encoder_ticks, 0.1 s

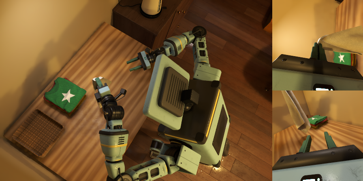R joints 114 76 -82 136 33 -22 55, 523 -179 179, 72 66 -22, 68 -74 0, 45. L joints 150 45 -83 106 79 -41 -55, 604 82 402, 71 -64 -28, -21 19 -96, 3. Torso joints 286. Base. Camera 348 463 1412, 6 -38 -92, -92 -38 10
3341,2909,1118,3594,2429,1803,2672,45,3754,2565,1099,3256,2948,1578,1427,3,286,0,0,2048

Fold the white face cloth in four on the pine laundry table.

3341,2909,1118,3593,2429,1803,2672,45,3754,2565,1099,3257,2946,1580,1429,0,286,0,0,2048
